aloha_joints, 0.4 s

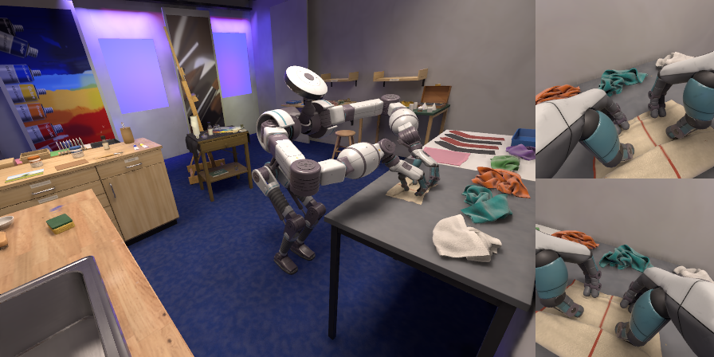R joints 116 31 -87 115 42 -73 96, 730 103 826, 5 32 -95, 100 0 5, 30, tips 22 33 153, 30 83 154, 6 83 154. L joints 138 64 -113 120 57 -43 77, 731 200 825, 3 -33 -94, -100 1 -4, 30, tips 21 -33 153, 30 -83 155, 6 -83 154. Torso joints 280. Base. Camera 1107 -1068 1407, -72 57 -41, 65 76 -8
[2.413, 1.121, -1.970, 2.102, 0.992, -0.755, 1.352, 0.25, 0.021, -0.033, 0.153, 0.030, -0.083, 0.155, 0.006, -0.083, 0.154, 2.032, 0.534, -1.518, 2.008, 0.731, -1.269, 1.675, 0.25, 0.022, 0.033, 0.153, 0.030, 0.083, 0.154, 0.006, 0.083, 0.154, 0.280, 0.000, 0.000, 0.000]

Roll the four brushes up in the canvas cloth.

[2.403, 1.120, -1.972, 2.099, 0.978, -0.748, 1.358, 0.26, 0.021, -0.032, 0.153, 0.030, -0.084, 0.155, 0.006, -0.084, 0.155, 2.024, 0.534, -1.523, 2.005, 0.723, -1.262, 1.675, 0.26, 0.022, 0.032, 0.153, 0.030, 0.084, 0.154, 0.006, 0.084, 0.155, 0.280, 0.000, 0.000, 0.000]
